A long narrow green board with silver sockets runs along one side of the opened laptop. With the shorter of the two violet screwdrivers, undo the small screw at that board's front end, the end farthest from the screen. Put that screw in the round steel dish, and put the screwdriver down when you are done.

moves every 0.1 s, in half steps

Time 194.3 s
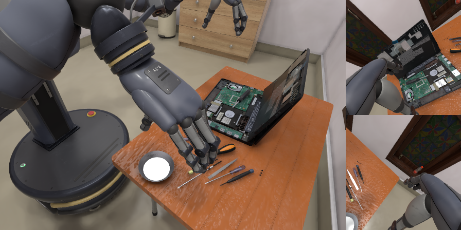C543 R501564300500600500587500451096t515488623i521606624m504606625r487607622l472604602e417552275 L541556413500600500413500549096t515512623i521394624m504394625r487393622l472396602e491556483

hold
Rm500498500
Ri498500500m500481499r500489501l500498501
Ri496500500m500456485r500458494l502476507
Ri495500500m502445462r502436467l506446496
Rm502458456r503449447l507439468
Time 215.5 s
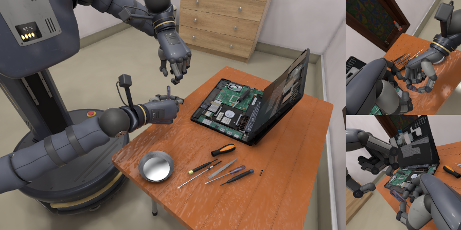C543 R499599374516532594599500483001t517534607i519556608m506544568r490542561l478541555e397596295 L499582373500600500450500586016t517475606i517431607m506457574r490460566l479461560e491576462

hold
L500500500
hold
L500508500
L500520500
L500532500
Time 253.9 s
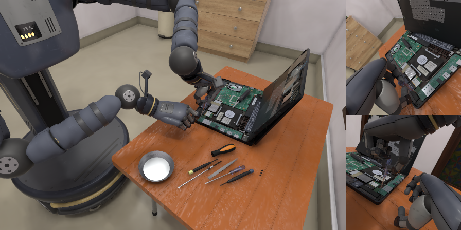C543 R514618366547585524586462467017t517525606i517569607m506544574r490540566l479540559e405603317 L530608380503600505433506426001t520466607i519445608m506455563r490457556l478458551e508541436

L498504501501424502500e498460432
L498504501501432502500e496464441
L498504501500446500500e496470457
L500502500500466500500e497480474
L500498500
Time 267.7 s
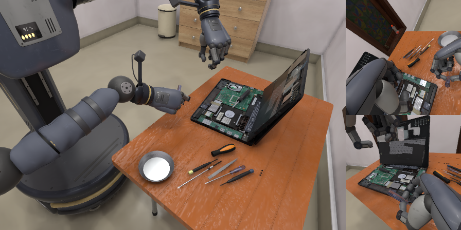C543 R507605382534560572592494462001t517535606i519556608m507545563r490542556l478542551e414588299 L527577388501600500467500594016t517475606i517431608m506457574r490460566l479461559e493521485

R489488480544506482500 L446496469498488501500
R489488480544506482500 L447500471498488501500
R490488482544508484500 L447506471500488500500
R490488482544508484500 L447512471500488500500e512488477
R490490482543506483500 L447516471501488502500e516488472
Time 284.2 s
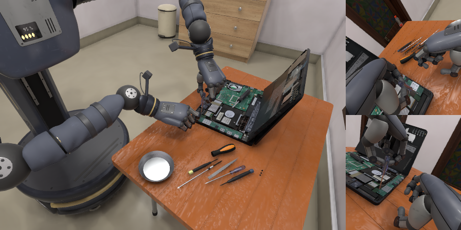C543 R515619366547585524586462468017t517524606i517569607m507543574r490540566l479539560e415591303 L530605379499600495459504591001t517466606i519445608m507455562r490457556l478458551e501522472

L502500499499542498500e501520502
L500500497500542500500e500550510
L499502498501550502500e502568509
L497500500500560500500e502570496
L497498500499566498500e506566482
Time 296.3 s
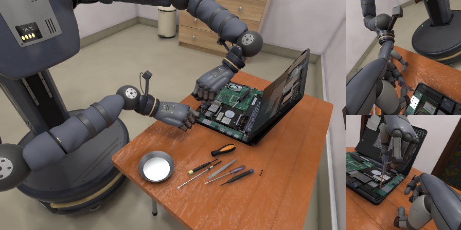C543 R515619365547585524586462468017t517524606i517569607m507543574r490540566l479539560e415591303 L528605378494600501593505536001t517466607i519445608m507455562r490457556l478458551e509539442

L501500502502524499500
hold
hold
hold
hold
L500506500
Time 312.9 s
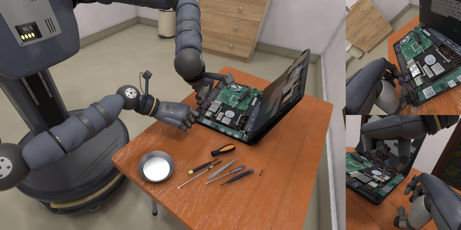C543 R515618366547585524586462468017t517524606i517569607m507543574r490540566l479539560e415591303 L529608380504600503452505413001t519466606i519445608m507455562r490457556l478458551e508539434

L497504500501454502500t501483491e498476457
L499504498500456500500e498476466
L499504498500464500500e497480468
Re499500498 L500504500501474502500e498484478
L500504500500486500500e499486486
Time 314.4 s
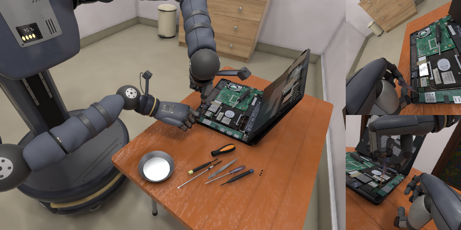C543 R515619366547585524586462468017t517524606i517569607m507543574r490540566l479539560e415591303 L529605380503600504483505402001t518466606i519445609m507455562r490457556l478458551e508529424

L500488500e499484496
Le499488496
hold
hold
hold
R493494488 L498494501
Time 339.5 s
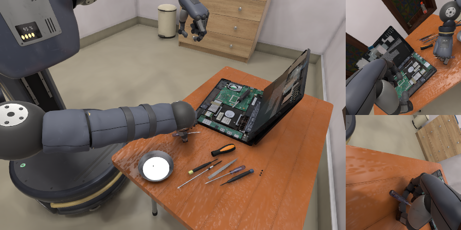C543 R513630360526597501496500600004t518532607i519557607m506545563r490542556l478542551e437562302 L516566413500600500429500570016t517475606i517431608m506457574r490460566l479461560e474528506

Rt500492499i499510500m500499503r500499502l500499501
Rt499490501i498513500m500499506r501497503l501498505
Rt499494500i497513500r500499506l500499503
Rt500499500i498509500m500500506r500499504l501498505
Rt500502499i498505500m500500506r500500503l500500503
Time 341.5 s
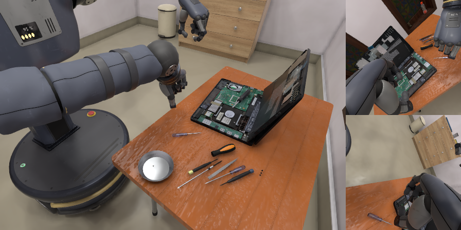C543 R501595367526596501496500600016t517526606i517569608m506544574r490540566l479539559e435541289 L516566413500600500429500570016t517475606i517431608m506457574r490460566l479461560e474528506

R493482504e502486499
Re500500500
hold
R500502500
hold
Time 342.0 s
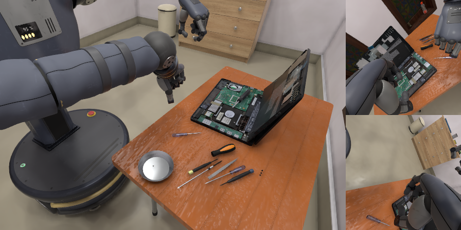C543 R500593368526597501496500600016t517526606i517569608m506544574r490540566l479539559e435540289 L516566413500600500429500570016t517475606i517431608m506457574r490460566l479461560e474528506

hold
hold
hold
hold
hold
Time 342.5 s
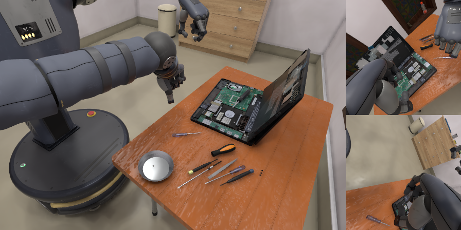C543 R500593368526597501496500600016t517526606i517569608m506544574r490540566l479539559e435540289 L516566413500600500429500570016t517475606i517431608m506457574r490460566l479461560e474528506

hold
hold
hold
hold
hold
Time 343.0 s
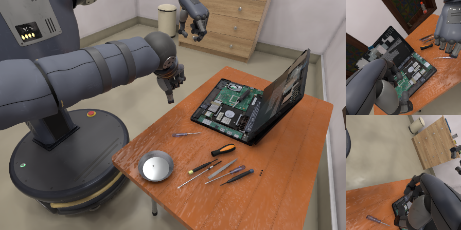C543 R500593368526597501496500600016t517526606i517569608m506544574r490540566l479539559e435540289 L516566413500600500429500570016t517475606i517431608m506457574r490460566l479461560e474528506

done
